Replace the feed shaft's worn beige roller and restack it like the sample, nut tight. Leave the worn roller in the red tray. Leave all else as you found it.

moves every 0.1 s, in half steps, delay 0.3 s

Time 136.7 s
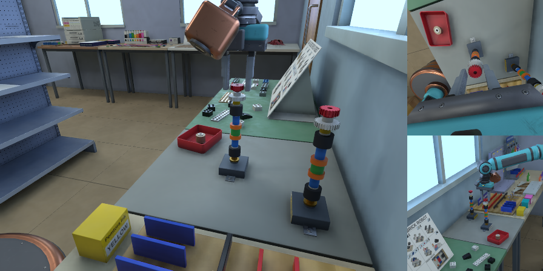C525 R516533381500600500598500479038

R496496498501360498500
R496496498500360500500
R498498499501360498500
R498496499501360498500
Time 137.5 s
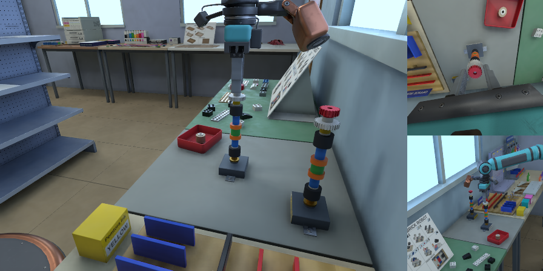C525 R516533381500600500511500599038

R498498499501358498500
R498496499500360500500
R496496498502360501500
R498496499502360501500
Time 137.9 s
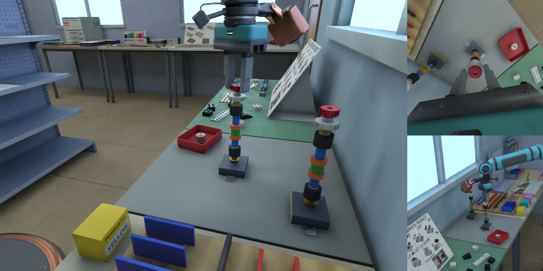C525 R516533381500600500433500575038

R499498497502360501500
R498496499500360500500
R498498499500366500500
R498496499500406500500
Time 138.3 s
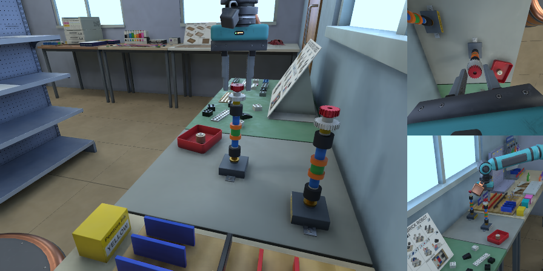C525 R516533381500600500400500500038

R496498498500450500500
hold
hold
R498496499
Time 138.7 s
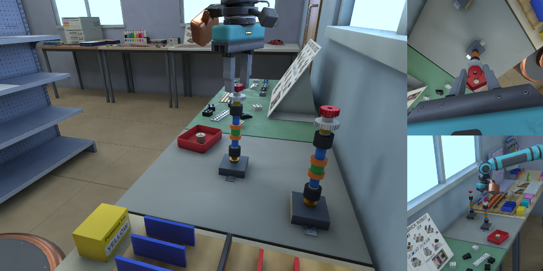C525 R516533381500600500429500430038

hold
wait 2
R498496499
hold
hold
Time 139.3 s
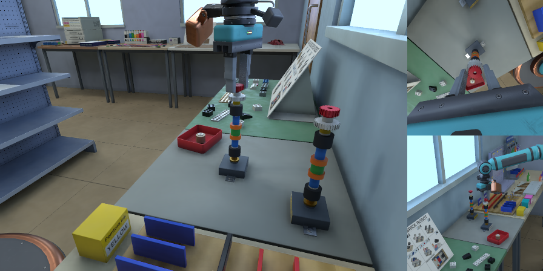C525 R516533381500600500433500426038

R498496499500544500462
R498498499500586500500
R498498499500620500500
R498498499500628500500
R498498499500630500500
R498498499500630500500
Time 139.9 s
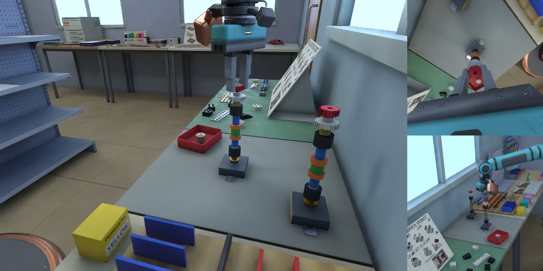C525 R517533381500600500414500448028

R498498499500628500500
R498498499500628500500
R498498499500628500500
R498498499500630500500
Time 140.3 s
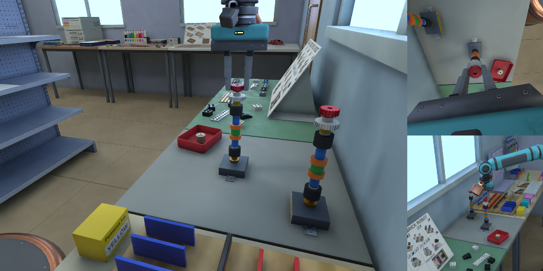C525 R516533381500600500403500523028

R499498497500630500500
R499498497500628500500
R499498497500628500500
R499498497500628500500
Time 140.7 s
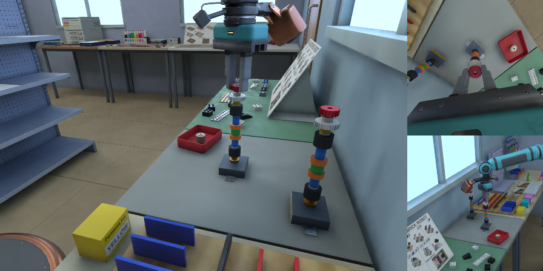C525 R516533381500600500445500584028

R499498497500630500500
R499498497500630500500
R499498497500634500500
R498498499498638499500
